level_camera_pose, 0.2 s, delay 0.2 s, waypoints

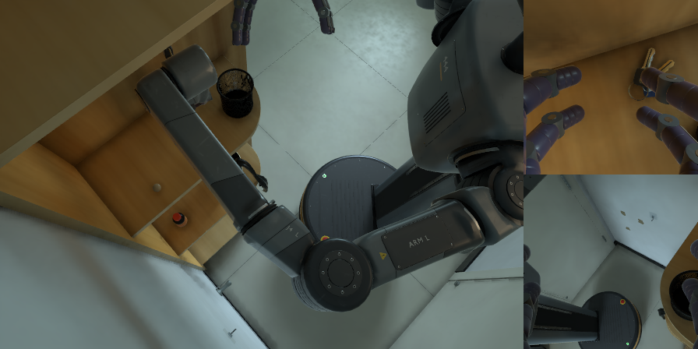R 41 568 477, 11 59 -80, -94 32 10, 151, tips 22 -87 176, 22 87 176, -22 87 176, -22 -87 176. L -211 789 453, -32 90 30, 88 17 44, 56, tips 22 38 176, 22 -38 176, -22 -37 176, -22 38 176. Camera 2005, 0 95 31, 100 0 0
R510642369511559420406532510151t500500500i500500500m500500500r500500500 L447697363468590530588517544056t500500500i500500500m500500500r500500500

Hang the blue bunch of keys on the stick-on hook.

L445700364456585530575516564056r500501500
